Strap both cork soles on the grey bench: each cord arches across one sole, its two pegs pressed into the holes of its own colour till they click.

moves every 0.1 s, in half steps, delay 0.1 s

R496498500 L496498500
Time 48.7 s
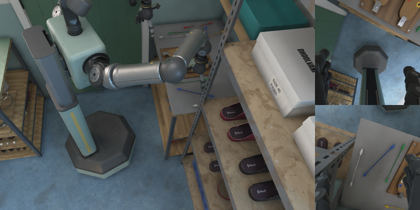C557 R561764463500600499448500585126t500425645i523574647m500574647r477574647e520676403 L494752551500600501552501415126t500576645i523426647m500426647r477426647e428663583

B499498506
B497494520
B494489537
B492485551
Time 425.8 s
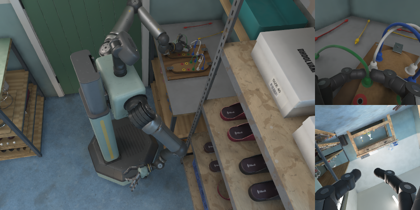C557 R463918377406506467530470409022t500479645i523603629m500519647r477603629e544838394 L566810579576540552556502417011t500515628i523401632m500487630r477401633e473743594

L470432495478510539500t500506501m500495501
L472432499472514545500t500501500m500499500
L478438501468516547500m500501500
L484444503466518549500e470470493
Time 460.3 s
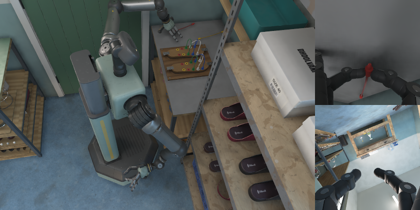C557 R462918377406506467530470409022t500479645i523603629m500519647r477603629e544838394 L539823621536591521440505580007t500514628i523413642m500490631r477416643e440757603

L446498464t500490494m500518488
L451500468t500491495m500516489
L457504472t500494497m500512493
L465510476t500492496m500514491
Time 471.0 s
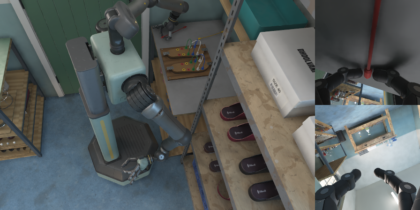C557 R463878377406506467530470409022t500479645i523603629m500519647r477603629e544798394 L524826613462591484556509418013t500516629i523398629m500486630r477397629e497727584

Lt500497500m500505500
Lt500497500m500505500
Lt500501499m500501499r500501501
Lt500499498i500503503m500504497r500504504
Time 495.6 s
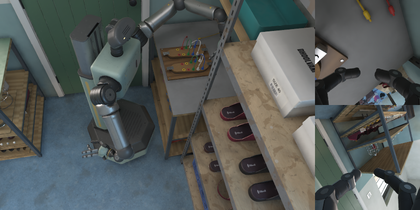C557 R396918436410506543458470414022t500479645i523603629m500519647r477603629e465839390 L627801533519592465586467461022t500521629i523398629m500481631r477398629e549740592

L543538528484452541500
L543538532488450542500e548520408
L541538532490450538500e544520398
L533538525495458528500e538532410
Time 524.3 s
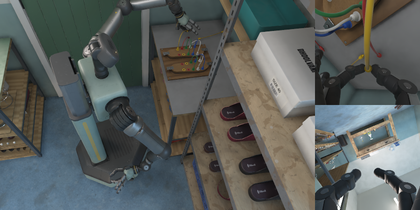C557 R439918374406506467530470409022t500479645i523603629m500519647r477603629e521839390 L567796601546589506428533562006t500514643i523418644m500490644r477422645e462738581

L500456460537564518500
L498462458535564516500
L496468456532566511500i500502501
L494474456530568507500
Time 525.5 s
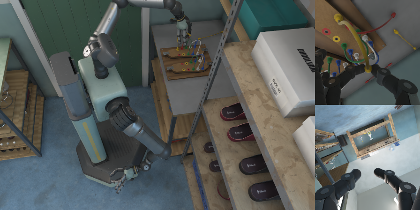C557 R439918374406506467530470409022t500479645i523603629m500519647r477603629e521839390 L563784574547588507561462570006t500514643i523422645m500490644r477422645e454721575

L489512466538566500500
L491518470540562504500
L491520472544560508500e511494488
L491522472548558512500
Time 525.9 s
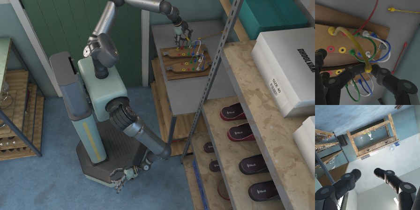C557 R439918374406506467530470409022t500479645i523603629m500519647r477603629e521839390 L562787567549586510584450520006t500514643i523422645m500490644r477422645e453719574

L493526476549556514500e529494477
L493528478551552518500e537494470
L493532478553548524500
L495532480551544526500
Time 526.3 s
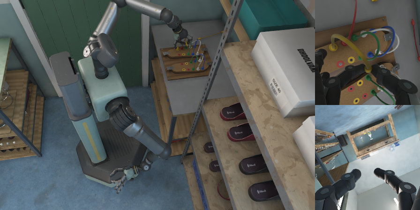C557 R439918374406506467530470409022t500479645i523603629m500519647r477603629e521839390 L560794562545586523587464467006t500514643i523422645m500490644r477422645e460716566

L495536482551542530500
L493538488547536530500e558504444
L492538492537528526500e550516460
L492536498525520519500
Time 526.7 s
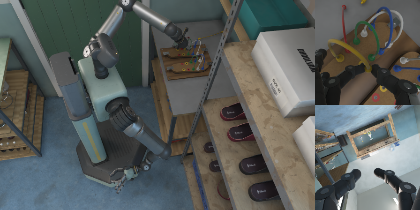C557 R439918374406506467530470409022t500479645i523603629m500519647r477603629e521839390 L559801559535583543576501435006t500514643i523422645m500490644r477422645e471716555

L492530502513512513500
L494522504504506506500
L496510504
hold
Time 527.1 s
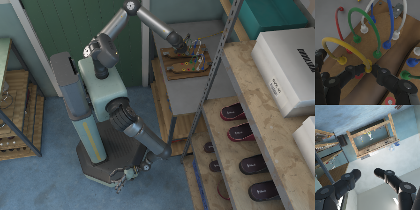C557 R439918374406506467530470409022t500479645i523603629m500519647r477603629e521839390 L558808560532582547570513430006t500514643i523422645m500490644r477422645e474718553

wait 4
L498498502
hold
hold
hold
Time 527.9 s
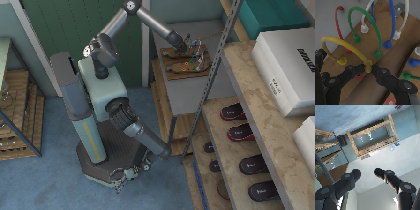C557 R439918374406506467530470409022t500479645i523603629m500519647r477603629e521839390 L558808560532582547570513430006t500514643i523422645m500490644r477422645e474718553

L498500502t500471483m500541469
L500502506502502500500t500470482m500543467
L502506508t500469481m500543466
L502506508
L502506508
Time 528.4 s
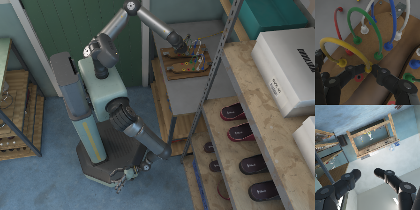C557 R439918374406506467530470409022t500479645i523603629m500519647r477603629e521839390 L559809561533582547569513429006t500514643i523422645m500490644r477422645e474718553

L502506508
L500508506
L498510504
L498510502
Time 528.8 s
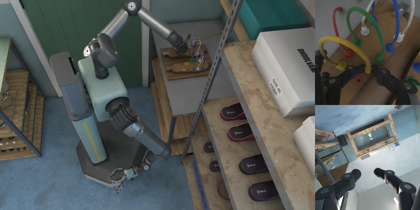C557 R439918374406506467530470409022t500479645i523603629m500519647r477603629e521839390 L559811562532582547569513429006t500514643i523422645m500490644r477422645e475720554

L498508500
L498508500
L498508500
L498510500
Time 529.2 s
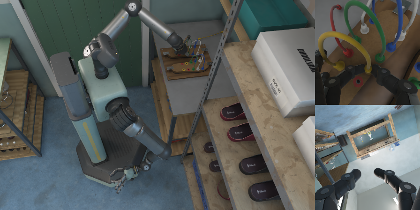C557 R439918374406506467530470409022t500479645i523603629m500519647r477603629e521839390 L559812562533582548569513429006t500514643i523422645m500490644r477422645e475720554

L498514500
L496512500
L496508500
hold
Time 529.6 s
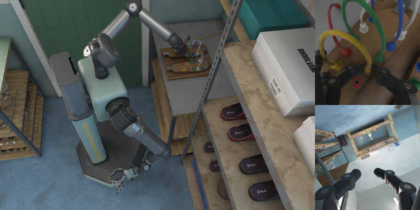C557 R439918374406506467530470409022t500479645i523603629m500519647r477603629e521839390 L560813562533582548569513429005t500513643i523422645m500490644r477422645e476721554

hold
L496512502t500467478m500546461
L496516502498500500500t500465476m500548457
L496522502m500549456
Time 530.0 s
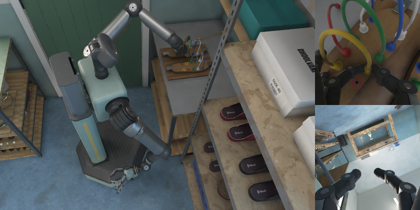C557 R439918374406506467530471409022t500479645i523603629m500519647r477603629e521839390 L560814562534581548570513429005t500513643i523422645m500490644r477422645e476721555

L496526502t500465476e509520512
L494526502
hold
hold
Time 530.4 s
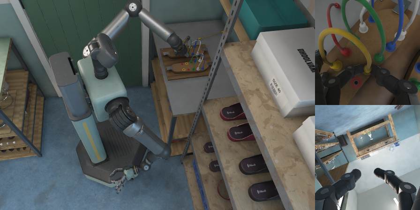C557 R439918374406507467530471409022t500479645i523603629m500519647r477603629e521839391 L560814562534581548570512429005t500512642i523422645m500490644r477422645e476722556

L492526502
hold
L490526502
L488526499
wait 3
L488526499
L486526499
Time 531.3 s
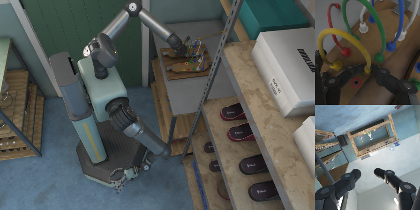C557 R439918374406506467530471409022t500479645i523603629m500519647r477603629e521839391 L560814562535581548570512429005t500512642i523422645m500490644r477422645e476722556

L484526499
L484526499
hold
hold
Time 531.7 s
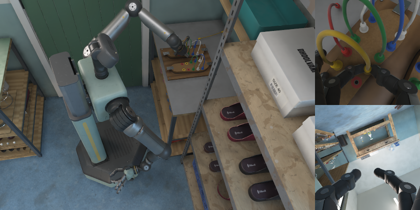C557 R439918374406506467530471409022t500479645i523603629m500519647r477603629e521839390 L560814562535580548570511429005t500513642i523422645m500490644r477422645e476722556

L484512499
L484500499
L488498499t500473485i500494497m500541471r500495498
L490496502t500490497i500485491m500517492r500486492
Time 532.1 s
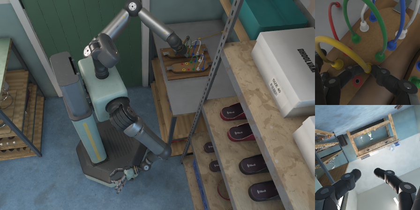C557 R439918374406506467530470409022t500479645i523603629m500519647r477603629e521839390 L559814562534582547569512429005t500513642i523421645m500490645r477421645e475722556

L492488502t500504502i500481489m500496501r500477485
L496482504t500498500i500481487m500508498
L500482504t500480490i500492495m500531482r500492494
Lt500466478i500500499m500547461r500505503
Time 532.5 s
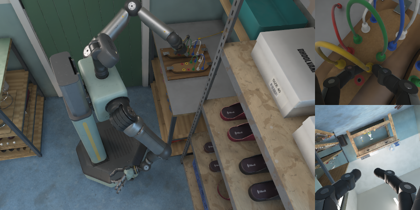C557 R439918374406506467530470409022t500479645i523603629m500519647r477603629e521839390 L559811562533582547569513429007t500516644i523401633m500491645r477401632e474721556

Lt500462473i500505504m500549454r500506505
Lt500462473i500506505m500549453r500507505
Lt500466477i500507505m500546460r500507504
Lt500463474m500549454r500507504
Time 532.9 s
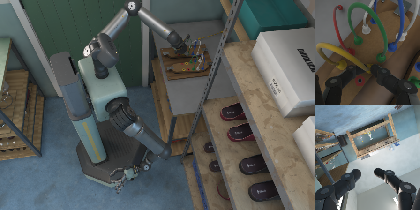C557 R439918374406506467530470409022t500479645i523603629m500519647r477603629e521839390 L559811563533582547569513429004t500514643i523407637m500492644r477409638e475721556

Lr500507504
Lr500506503
Li500497498r500506503
L500502498r500506503
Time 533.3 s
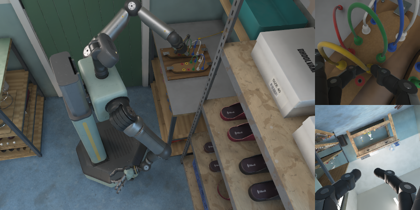C557 R439918374406506467530470409022t500479645i523603629m500519647r477603629e521839390 L559811563533582547569513429004t500514643i523415643m500492644r477417642e475721556

L502504498
L502510496
L502516496r500503502
L500522498
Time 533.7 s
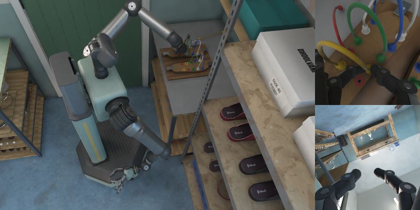C557 R439918374406507467530470409022t500479645i523603629m500519647r477603629e521839391 L559812562533581548570513430004t500513643i523414642m500491644r477421644e475721556

L500526498
L500520498
hold
L500520498
hold
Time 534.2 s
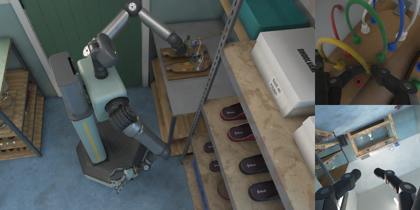C557 R439918374406507467530470409022t500479645i523603629m500519647r477603629e521839391 L559813562533581548570513430004t500513643i523414642m500491644r477422645e476722556

L500518498t500464475i500496497m500549455
L500510498t500472484m500541470r500493497
L500502498t500489496i500489492m500517492r500484491
L500500498t500503501i500482486m500496501r500481488
L498498496t500504502i500483487m500493502r500485490
L492484490496502500500t500507502m500490502r500487490
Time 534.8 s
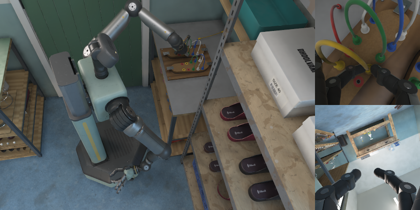C557 R439918374406506467530470409022t500479645i523603629m500519647r477603629e521839390 L559812562533582547569513429008t500515644i523406636m500489645r477407637e476722556

L483464485494504500500m500491502
L472436491486514507500t500504501i500498498m500495501
L466420503475524517500t500501500m500499500
L467418521469534521500m500502500
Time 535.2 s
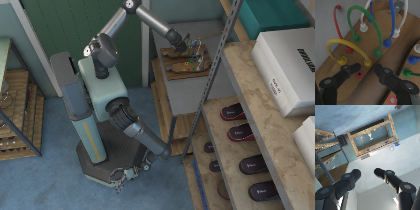C557 R439918374406506467530471409022t500479645i523603629m500519647r477603629e521839390 L556803560532586538563510423022t500520645i523398629m500480647r477398629e466716561

L475426533469538519500e445486534
L483440533473536515500
L489450528480530511500
L493464522486522507500
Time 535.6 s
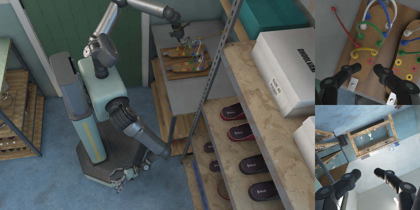C557 R439918374406506467530470409022t500479645i523603629m500519647r477603629e521839390 L551788565527596511541499409020t500520645i523398629m500482647r477397629e456714566

L495476514490514504500
L496486506
L498494502500502500500
L498498500
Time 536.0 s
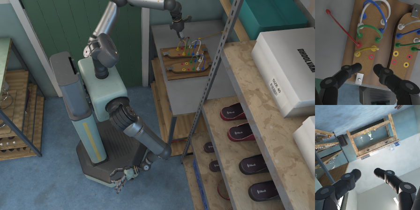C557 R439918374406506467530470409022t500479645i523603629m500519647r477603629e521839390 L550784568525597503532495406020t500520645i523398629m500482647r477397629e456714566

hold
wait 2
L498500498
hold
L498500500
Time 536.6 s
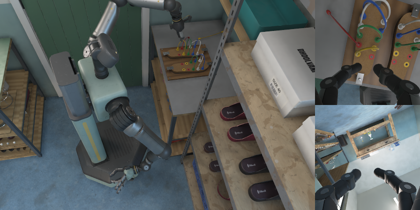C557 R439918374406506467530470409022t500479645i523603629m500519647r477603629e521839390 L550784568525597503532495405020t500520645i523398629m500482647r477397629e456714566

hold
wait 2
B504503500
B514510500
B526519500
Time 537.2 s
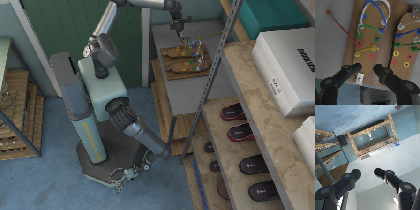C557 R440918374406507467530471409022t500479645i523603629m500519647r477603629e521839391 L550784568525597504532495405020t500520645i523398629m500482647r477397629e456714567

B534525500
B533525501
B524518501
B510508500
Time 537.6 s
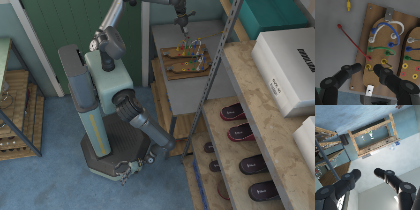C557 R449918391406506467530470410022t500479645i523603629m500519647r477603629e530839408 L560786585524597503532495406020t500520645i523398629m500482647r477397629e465714583

hold
hold
hold
hold
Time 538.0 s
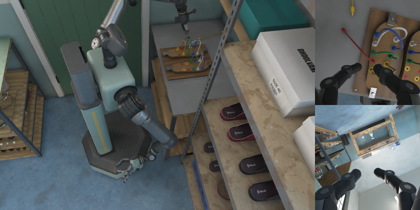C557 R448918391406507467530471409022t500479645i523603629m500519647r477603629e530839407 L559783584525597504532495405020t500520645i523398629m500482647r477397629e465714583

hold
hold
hold
hold
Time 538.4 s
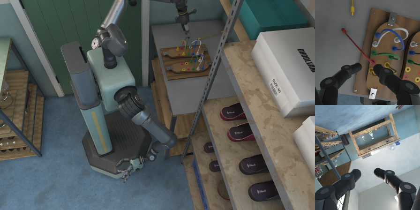C557 R449918391406506467530470409022t500479645i523603629m500519647r477603629e530839408 L560784585525597503532495405020t500520645i523398629m500482647r477397629e465714584

hold
L500498504496486500500t500501500m500499500
L502494506492468500500t500504500m500495500
L504492510488450499500t500505500
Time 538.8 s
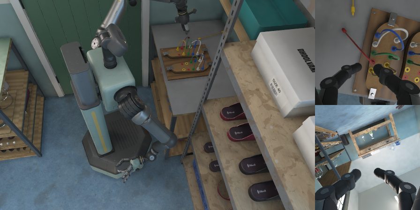C557 R449918391406506467530470409022t500479645i523603629m500519647r477603629e530839408 L560784586525597503539493408021t500520645i523398629m500482647r477397629e466714584

L505492514484438497500
L507494518482432497500
L507492520482428497500
L507492518482428499500
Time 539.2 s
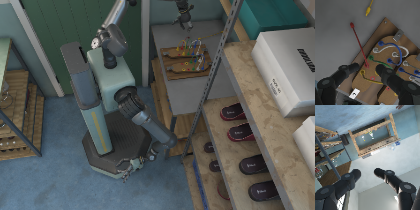C557 R449918391406506467530470409022t500479645i523603629m500519647r477603629e530839408 L562783589525597503576483437029t500524645i523397629m500477647r477397629e469717585

L507492518482428499500e518504489
L509494518484428499500e515500485
L509492520484428497500e518504489
L507496520482428497500e518504491
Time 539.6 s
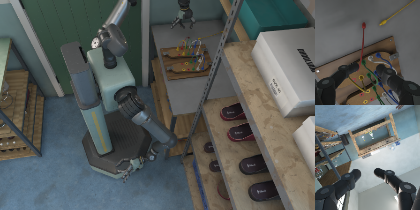C557 R449918391406506467530470409022t500479645i523603629m500519647r477603629e530839408 L564781594524597504597477489030t500525645i523397629m500477647r477397629e472718583

L507496520482428499500e520506489
L507496520484430499500e523506487
L509498518484428497500e523508487
L509500518484428497500e523510487
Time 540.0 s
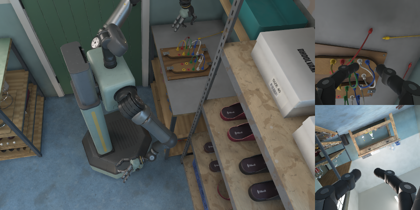C557 R449918391406506467530470409022t500479645i523603629m500519647r477603629e530839408 L566781598523597505587477543030t500525645i523397629m500477647r477397629e476719581

L507500520484428497500e527510487
L507502520484428499500e527510483
L507504520484426499500e527512483
L507506518486428497500e527516487
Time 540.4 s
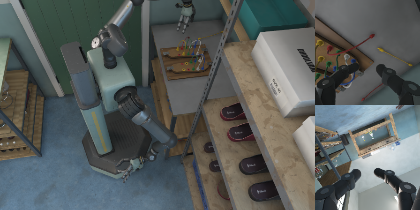C557 R449918391406506467530470409022t500479645i523603629m500519647r477603629e530839408 L568781603522597505551484584030t500525645i523397629m500477647r477397629e481721578

L507508518486426497500e524518489
L507510518486428497500e529518487
L507512518486428497500e531520485
L507518518486426497500e527520487
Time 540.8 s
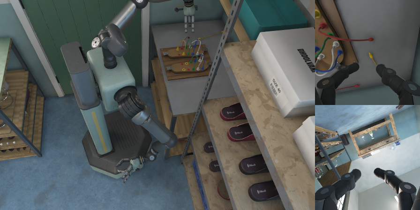C557 R449918391406506467530470409022t500479645i523603629m500519647r477603629e530839408 L570783607521598507498493600030t500525645i523397629m500477647r477397629e486725575

L505520516488428499500e527520483
L505524518488428499500e529526485
L505530516490426498500e526528491
L505540516490426498500e526534495
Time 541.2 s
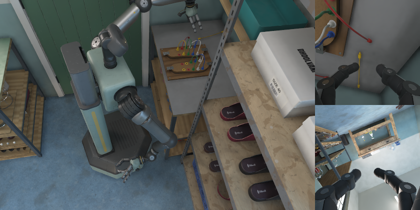C557 R449918391406506467530470409022t500479645i523603629m500519647r477603629e530839408 L572788611518598509446502584030t500525645i523397629m500477647r477397629e491729573

L505546516492432498500e526536495
L505552514494446500500e520538501
L503554512496460500500e518538505
L504544508498478500500e512532507
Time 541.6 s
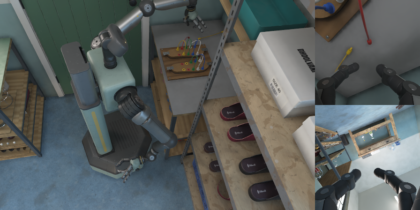C557 R449918391406506467530470409022t500479645i523603629m500519647r477603629e530839407 L574799614514598511414507551030t500525645i523397629m500477647r477397629e495736573

L502534506500490498500e510524506
L498516502
hold
L496496498500500500500
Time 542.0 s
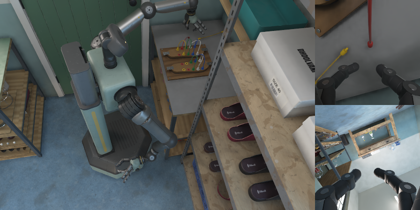C557 R449918391406506467530470409022t500479645i523603629m500519647r477603629e530839408 L575805615514598512411508545030t500525645i523397629m500477647r477397629e495739575

hold
hold
hold
hold
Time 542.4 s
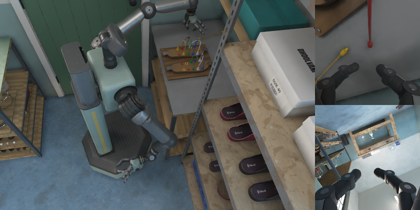C557 R449918391406506467530470409022t500479645i523603629m500519647r477603629e530839408 L575805615514598512411507545030t500525645i523397629m500477647r477397629e496739574

hold
L496498498
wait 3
L488520489502498500500
L481536477504498498500
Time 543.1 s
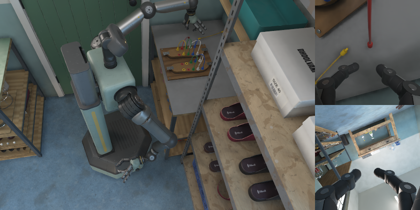C557 R449918391406506467530470409022t500479645i523603629m500519647r477603629e530839408 L574807614514598513411507544030t500525645i523397629m500477647r477397629e494739576

L479536475504500496500
L483528479504500496500
L491518486
hold
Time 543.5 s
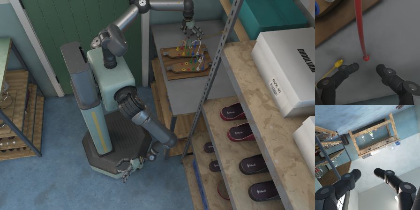C557 R449918391406506467530470409022t500479645i523603629m500519647r477603629e530839408 L571813610516597515411508544030t500525645i523397629m500477647r477397629e486738585

hold
hold
hold
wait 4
L502512500
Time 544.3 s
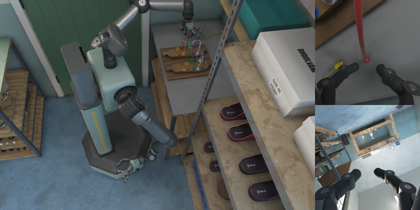C557 R449918391406506467530470409022t500479645i523603629m500519647r477603629e530839408 L571814610516598515411508544030t500525645i523397629m500477647r477397629e487738585

L506524502502498500500t500498500m500502500
L506528502
L504524502m500503500
L500516502t500497499m500504498
